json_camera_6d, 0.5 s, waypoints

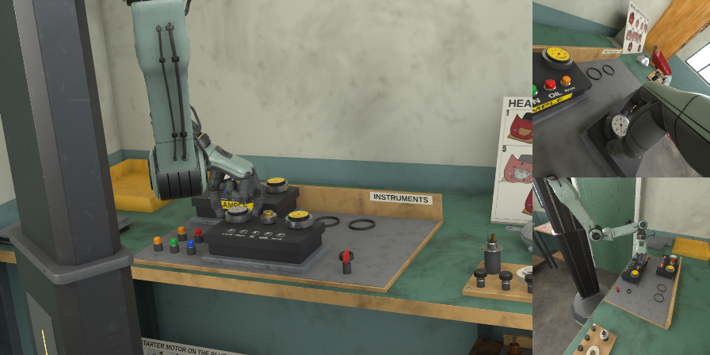R -63 74 1994, 9 95 29, 99 -5 -15, 39, tips 19 16 149, 19 95 150, 8 54 76, -14 52 67. Base. Camera 747, -9 -95 -29
{"arm": {"position": [-0.063, 0.074, 1.994], "rotation": [0.129, -0.302, 0.945, 0.987, -0.050, -0.151], "gripper": 0.039, "thumb": [0.019, 0.016, 0.149], "index": [0.019, 0.095, 0.150], "middle": [0.008, 0.054, 0.076], "ring": [-0.014, 0.052, 0.067]}, "base": [0.000, 0.000, 0.000]}

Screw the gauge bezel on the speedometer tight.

{"arm": {"position": [-0.063, 0.074, 1.994], "rotation": [-0.037, -0.287, 0.957, 0.995, -0.099, 0.009], "gripper": 0.045, "thumb": [0.019, 0.012, 0.149], "index": [0.019, 0.100, 0.150], "middle": [0.008, 0.053, 0.089], "ring": [-0.014, 0.049, 0.079]}, "base": [0.000, 0.000, 0.000]}
